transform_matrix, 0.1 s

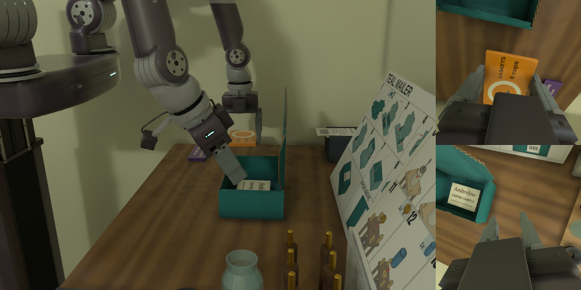R 478 -212 958, 42 31 -85, 46 -88 -10, 41. L 454 193 892, 1 1 -100, -100 0 -1, 82. Base. Camera 565 -874 1225, -16 94 -31, 99 15 -4
right matrix: 0.786 0.455 0.418 0.478 0.347 -0.885 0.310 -0.212 0.511 -0.099 -0.854 0.958; gripper: 0.041
left matrix: 0.001 -1.000 0.013 0.454 -1.000 -0.001 0.013 0.193 -0.013 -0.013 -1.000 0.892; gripper: 0.082
base: 0.000 0.000 0.000

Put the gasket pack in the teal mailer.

right matrix: 0.786 0.454 0.420 0.477 0.346 -0.886 0.310 -0.212 0.513 -0.098 -0.853 0.958
left matrix: -0.001 -1.000 0.012 0.465 -1.000 0.001 0.005 0.146 -0.005 -0.012 -1.000 0.910; gripper: 0.073
